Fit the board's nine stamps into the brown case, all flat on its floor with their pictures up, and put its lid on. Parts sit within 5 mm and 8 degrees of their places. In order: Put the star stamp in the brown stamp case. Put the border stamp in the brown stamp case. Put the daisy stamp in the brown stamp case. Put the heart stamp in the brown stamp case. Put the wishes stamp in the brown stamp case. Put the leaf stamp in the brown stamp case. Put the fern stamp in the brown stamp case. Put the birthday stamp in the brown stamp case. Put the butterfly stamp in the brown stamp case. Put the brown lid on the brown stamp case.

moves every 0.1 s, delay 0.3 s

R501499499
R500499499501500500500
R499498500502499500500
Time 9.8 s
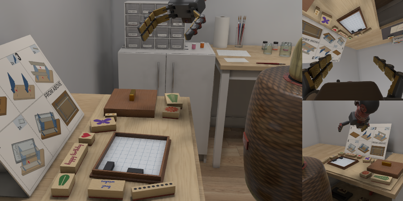C521 R509535455453549426582494444132e581413466

R495498502505497499500
R490499504508495498460
R485500505512492497460
R483500505515491497460
R481499506516490497460
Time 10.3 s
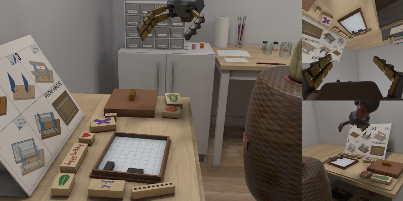C521 R508535455454551427583496445132e581413465

R481499506516490497460
R481499507517490497460
R481499507517491497460
R481498507516491497460
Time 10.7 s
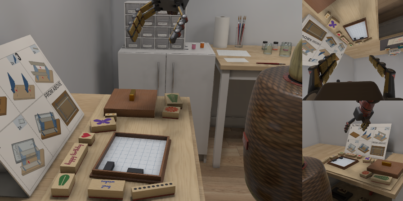C521 R500536457466566433590501455106e579411461

R481499507516490496500
R481499508516490496500
R481499507517490497500
R481499507517490497500
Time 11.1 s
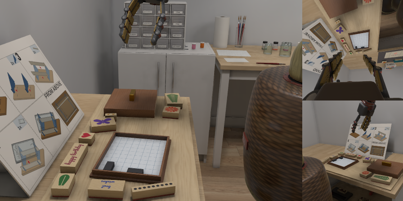C521 R492536460478581446595506469069e575410458

R481499507516490497500
R481499508516491497500
R481499508516491497500
R481499508516490497500
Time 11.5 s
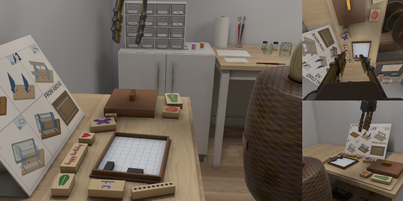C521 R484536464489593464599506486048e570411455

R482501508515490497500
R485504506513492498500
R489504505510495499500
R495504503506497499500
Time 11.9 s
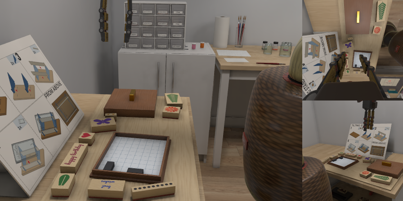C521 R475536467497599485600503500048e563412452

R499503502503498500500
R501502501
hold
hold
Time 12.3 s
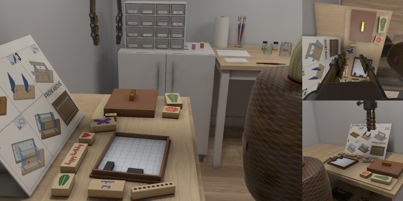C521 R470538469501600499600499509048e557415449

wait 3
R502497500
hold
hold
R502499500
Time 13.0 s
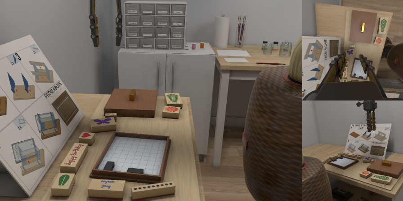C521 R469539469500600500599500510048e557415449

hold
hold
R501501501e495506501
R501506501e495511501
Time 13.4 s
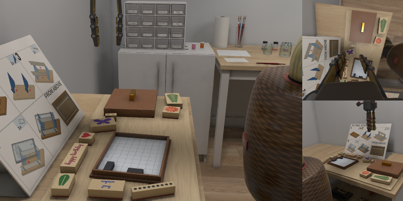C521 R470539469500600500599500510048e557415449

R501513500e495517501
R501518500e495521501
R502523500e494524501
R502524500e494525501
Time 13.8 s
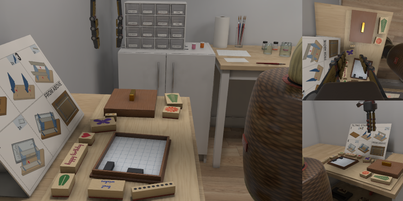C521 R470541469500600500599500510048e557416449

R501523500e494525501
R501521500e495524501
R501518500e496523501
R502518500e496523501
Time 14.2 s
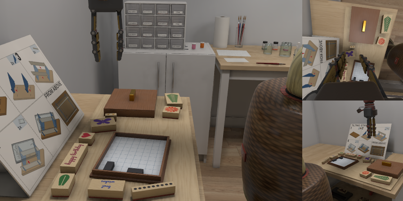C521 R470551469500600500599500510048e557425449

R501518501e496523501
R501520501e495524501
R501519500e495524501
R501520500e495524501
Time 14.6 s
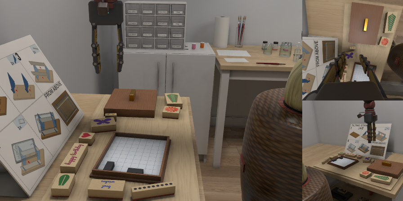C521 R470560469500600500599500510048e557433449

R501519500e496523501
R501518500e496523501
R501518500e496523501
R501519500e496523501
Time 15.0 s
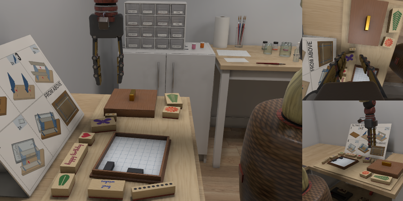C521 R470568469500600500599500510048e557442449

R501519500e496523501
R501519500e496523501
R501519501e496523501
R502520501e496523501
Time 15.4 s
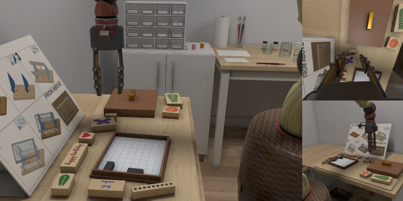C521 R470577469500600500599500510048e557450449

R501519500e496523501
R501516500e497522500
R501511500e498520500
Re498513500
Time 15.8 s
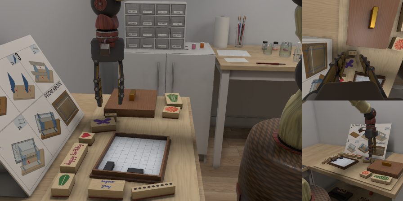C521 R470585469500600500599500510048e557459449

R501500500
hold
hold
hold
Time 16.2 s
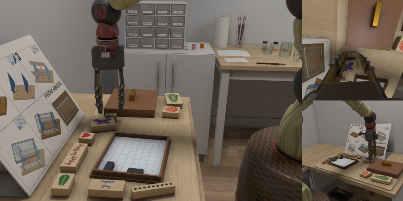C521 R470590469500600500599500510048e557466449

R501500501
R501503502
R501506504
R501509503
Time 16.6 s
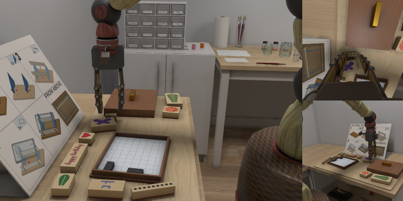C521 R470590469500600500599500510048e557466449

R501510502500500500482
R501509500
R501506500
hold
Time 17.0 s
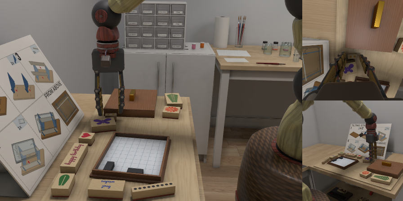C521 R470593470500600500599500510048e556467450

hold
hold
hold
hold
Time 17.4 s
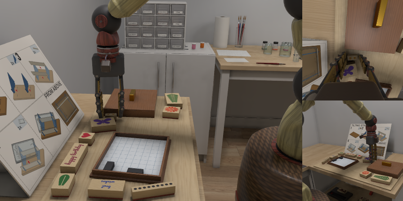C521 R470595470501600500599499510043e555468450

hold
R501499500500500501491
hold
hold
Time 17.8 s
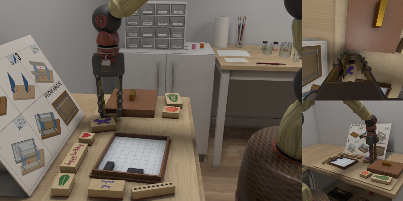C521 R470595470500600500599500510035e555468450

hold
hold
hold
R501494500
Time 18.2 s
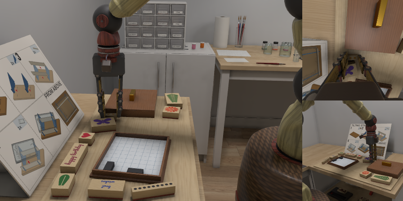C521 R470595470500600500599500510035e555467450

R501489500
R502481497
R504478492500501500500
R509477480500502500500
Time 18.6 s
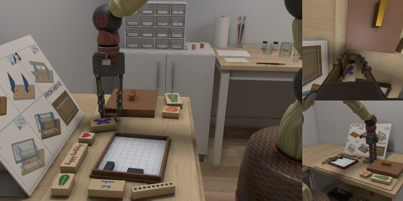C521 R470594470500600500599500510034e555467450

R515480468500503499500
R519486457500504499500
R521492451499504500500
R522497449499504500500
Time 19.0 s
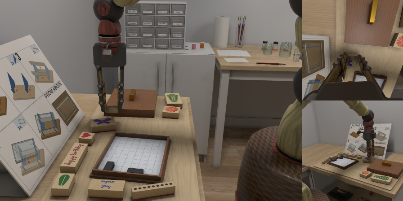C521 R472586465499600501600500508034e560464448

R522498450499505500500
R522498450499505499500
R522498449499505499500
R522499449499505500500
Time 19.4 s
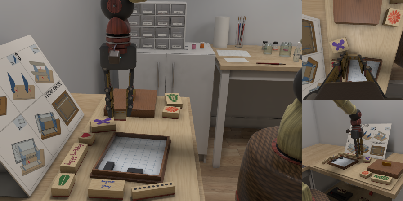C521 R481584445500600501600500502034e569460440

R522499449499505500500
R523499450499504500500
R522499450499504500500
R521503451498505500500
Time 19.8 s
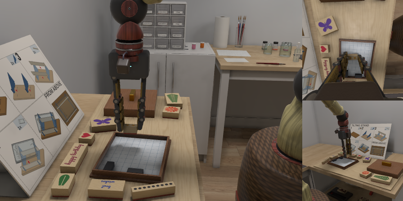C521 R490584424500600501600500495034e577457434

R520505454498505499500
R516507463
R511508474499502500500
R506507487
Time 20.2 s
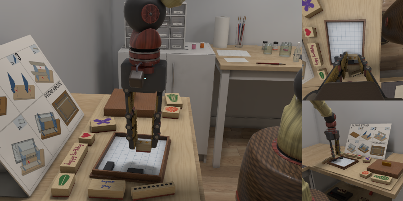C521 R499585403500600501599501489034e582456429

R503505496499501500500
hold
hold
hold
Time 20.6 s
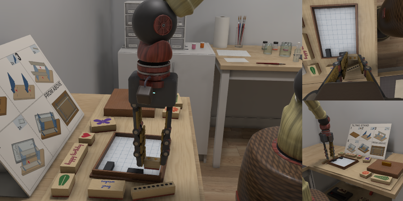C521 R503588394500600501599500486034e581457426

hold
R500500502
R499502503500499500500
R499504503
R500503501
R501504501
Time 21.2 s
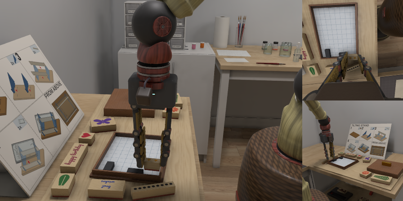C521 R503589394500600500599500486034e581457426

R501504501
hold
hold
hold
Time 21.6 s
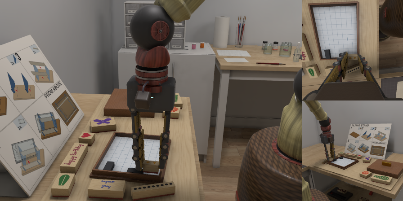C521 R502591395500600500599500487034e579458425

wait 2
R501501499
R501504498
R501505499
R501503500500501500510
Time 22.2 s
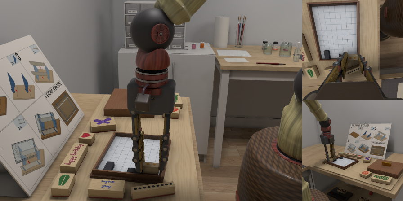C521 R502592395500600500599500487034e579458425

R501500501500501500507
hold
hold
hold
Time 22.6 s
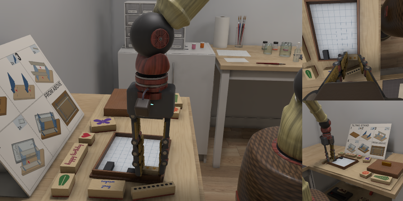C521 R502594394501600501599500486034e578459424

hold
hold
hold
R501495500
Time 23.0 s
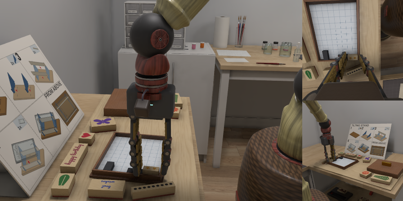C521 R502594394501600501599499486043e577459424

R501491500500499501500
R502486500500496501500
R502484500501492501488
R502485498502487502500
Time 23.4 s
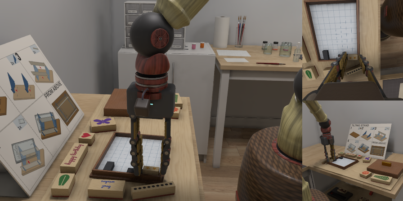C521 R502593394500600501599500486042e578459424

R501489496503483503500
R502494496503481503500
R502497496503481504500
R502499497503481504500
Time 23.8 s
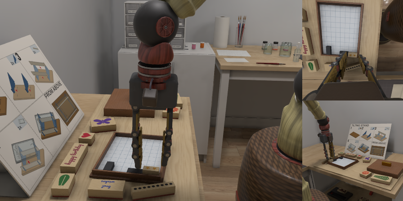C521 R502588393498600502600502500042e581457425

R502498496503481504500
R502498497503480503500
R502498496503480503500
R502499496503480503500
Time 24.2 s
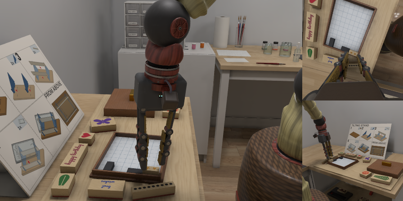C521 R503587391492599506596507527030e584457425

R502499496503481504500
R502498497503481503500
R502498496503481503500
R502498496502480503500
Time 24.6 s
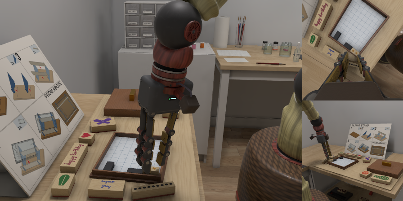C521 R503587389485599507584509553030e587456425

R502499496503480504500
R502498496503480504500
R502498496503481504500
R502498496503481503500
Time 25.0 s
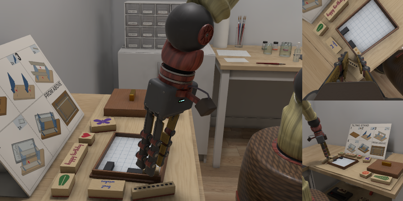C521 R504587387479598505566510575030e589456426

R502499496503481503500
R502498496503480503500
R502498496503480503500
R502498496502480504500
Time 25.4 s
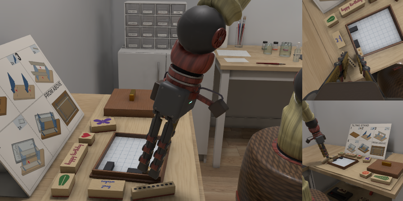C521 R504587386473596503542509590030e592455427

R502498496503481504500
R502498496503481503500
R502498495503481503500
R502500496503481503500
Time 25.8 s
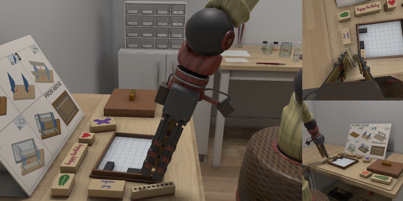C521 R505587384468595498514507599030e595455428

R502501497502482503500
R502503498502486503500
R502504499501490502500
R501504499
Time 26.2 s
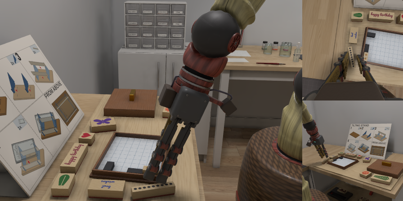C521 R505588381465593494487502599030e596455429

R501503500500498500500
hold
hold
R501498501
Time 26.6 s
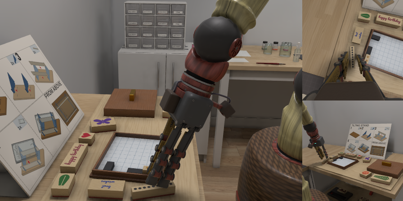C521 R505590381464593491475500597030e596455429

hold
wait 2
R500502500
R500506500500501500500
R500509500
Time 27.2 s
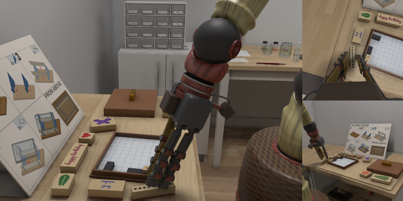C521 R505590381464593491475500597030e595455428

R501509501500500500483
R501508501
R501505501
hold
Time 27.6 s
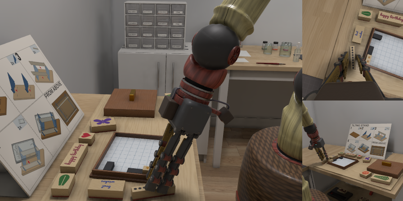C521 R505593380464593491475500597030e593456427

R501499501
hold
R501499501500500501489
hold
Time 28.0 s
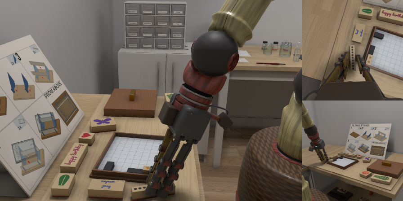C521 R505596380464593491475500597025e592456426

hold
hold
R501498501500500500492
hold
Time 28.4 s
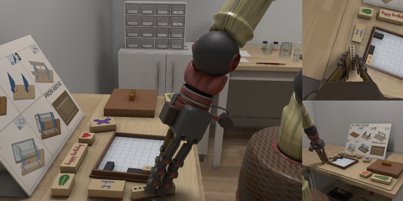C521 R505596380463593491475500597017e592456426

hold
hold
hold
hold
hold
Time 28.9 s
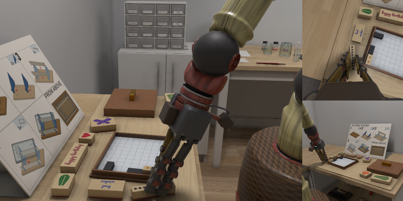C521 R505596381463593491475500597017e592456426

hold
R501493501
R501488501
R500482502500499500500
R498478504500497500500
R493476507499492500500
R490479511500488500500
R486487515500484500500
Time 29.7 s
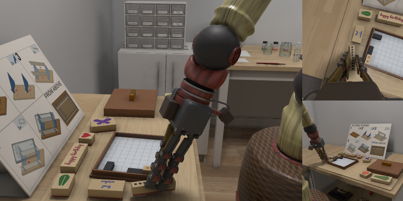C521 R505592381463593491475500597017e594455428

R484493517500481500500
R482497518500480500500
R483498518501480500500
R484498518501480501500
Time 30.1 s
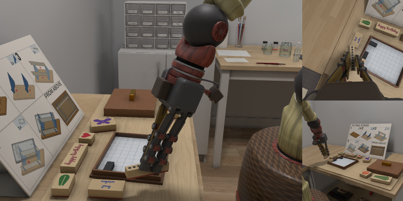C521 R501584385465593485460500592017e597453431

R484498518500479501500
R484498518500479501500
R483499518501480501500
R483498518501480501500
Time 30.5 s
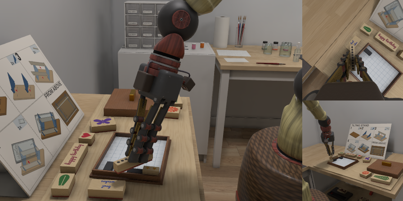C521 R493584391471593476436500577017e591454432

R484499518500480500500
R484499519500480500500
R484500519500480501500
R484502518501481501500
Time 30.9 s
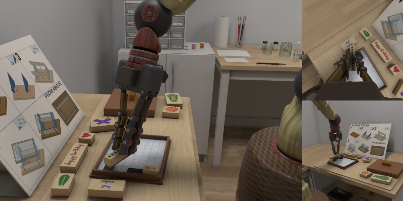C521 R486584398479593469417500556017e583457433

R485505516501482501500
R489507513500486500500
R493508510500490500500
R497506505
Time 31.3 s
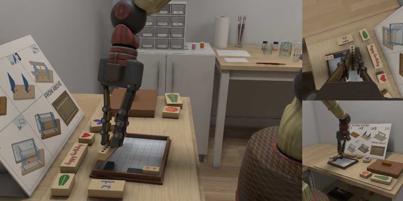C521 R479585406489593464405500530017e572460435

R499504502500498501500
hold
R501500501
hold
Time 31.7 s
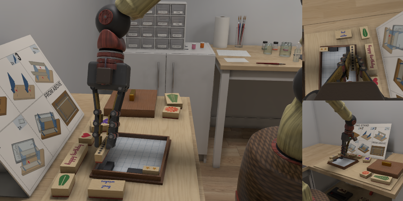C521 R475588410495593463401500515017e564463437

hold
R502500500
R502502500
R502503500
